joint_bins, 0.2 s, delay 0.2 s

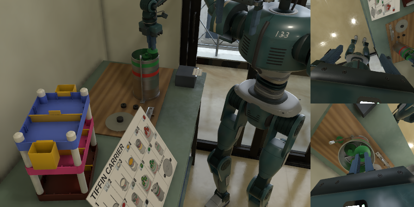R joints 38 124 -50 119 -71 77 -5, 231 -509 293, -10 -2 -100, -12 99 -1, 14. L joints 153 10 -111 77 -30 100 -120, 352 16 586, 0 0 -100, 0 -100 0, 110. Torso joints 500. Base. Camera 1080 488 916, -53 -61 -60, -75 66 -1

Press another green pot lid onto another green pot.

127 127 129 127 128 129 129 0 128 128 128 128 128 128 128 255 128 128 128 128
